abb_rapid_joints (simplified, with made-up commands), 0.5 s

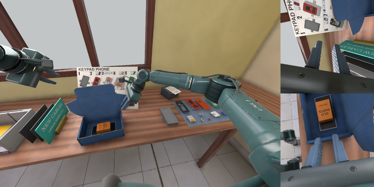R joints 85 31 -89 81 110 -62 -46, 532 -33 166, 0 57 -82, 100 0 0, 22. L joints 97 56 -74 107 70 -77 -65, 562 235 355, 68 -10 -72, -63 42 -66, 23. Torso joints 418. Base. Head -14 35. Camera 114 -22 542, 79 -20 -58, -25 -97 0
T_ROB_R: MoveAbsJ [85.2,30.5,-89.1,81.0,110.1,-62.0,-46.2], v10, fine, tool0;
T_ROB_R: g_MoveTo 22.1;
T_ROB_L: MoveAbsJ [97.1,55.6,-74.2,107.3,70.4,-77.4,-65.0], v10, fine, tool0;
T_ROB_L: g_MoveTo 22.6;
Set_torso [417.7];
Set_base [0.0,0.0,0.0];
Set_head [-14.3,35.5];

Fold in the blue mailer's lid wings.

T_ROB_R: MoveAbsJ [82.5,35.1,-84.6,76.1,118.7,-63.8,-57.9], v100, fine, tool0;
T_ROB_L: MoveAbsJ [94.5,49.1,-74.7,91.1,81.5,-84.2,-63.4], v150, fine, tool0;
Set_torso [416.5];
Set_base [0.1,-0.1,0.0];
